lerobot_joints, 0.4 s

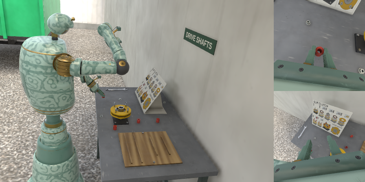R joints 91 26 -48 120 118 -137 -72, 454 -75 504, 65 26 -71, 38 -93 0, 46. L joints 52 38 -93 120 26 -81 -78, 419 83 84, 67 -23 -71, -32 -95 1, 23. Torso joints 425. Base. Camera -274 -1474 890, 50 77 -40, 85 -51 10
{"right_j1.pos": 91.4, "right_j2.pos": 25.9, "right_j3.pos": -48.0, "right_j4.pos": 119.9, "right_j5.pos": 117.6, "right_j6.pos": -137.4, "right_j7.pos": -71.7, "right_grip.pos": 42, "left_j1.pos": 52.0, "left_j2.pos": 37.9, "left_j3.pos": -93.3, "left_j4.pos": 119.8, "left_j5.pos": 26.1, "left_j6.pos": -81.4, "left_j7.pos": -77.6, "left_grip.pos": 21, "t1.pos": 425.4, "forward.pos": 0.0, "left.pos": 0.0, "turn_left.pos": 0.0}

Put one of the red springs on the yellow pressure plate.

{"right_j1.pos": 91.5, "right_j2.pos": 25.9, "right_j3.pos": -48.0, "right_j4.pos": 119.9, "right_j5.pos": 117.6, "right_j6.pos": -137.4, "right_j7.pos": -71.7, "right_grip.pos": 42, "left_j1.pos": 57.8, "left_j2.pos": 27.3, "left_j3.pos": -91.4, "left_j4.pos": 122.1, "left_j5.pos": 38.1, "left_j6.pos": -88.6, "left_j7.pos": -83.0, "left_grip.pos": 18, "t1.pos": 425.3, "forward.pos": 0.0, "left.pos": 0.0, "turn_left.pos": 0.0}
